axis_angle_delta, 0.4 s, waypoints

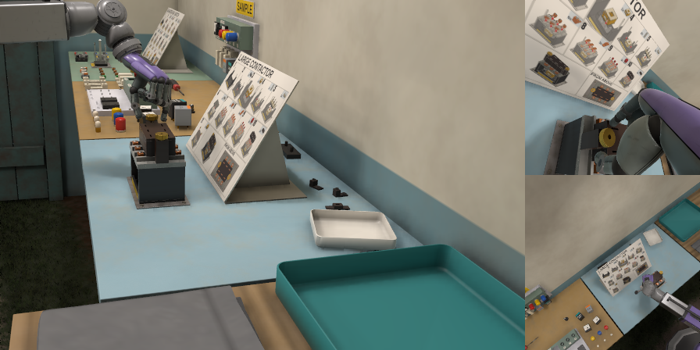R 619 342 158, -4 -19 -98, 99 -11 -2, 22, tips 15 19 122, 16 76 123, 6 35 81, -8 31 75, -18 31 67. Base. Camera 958 -906 479, -6 94 -34, 99 8 5

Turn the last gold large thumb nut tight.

position: -2.0 -1.0 0.1; rotation: 0.99 0.13 -0.04 11.8; gripper: 2.2; thumb: 0.0 0.0 0.0; index: 0.0 0.1 0.0; middle: 0.0 0.1 0.3; ring: 0.0 0.0 0.2; little: 0.0 0.0 0.1
base: 0.0 0.0 0.0
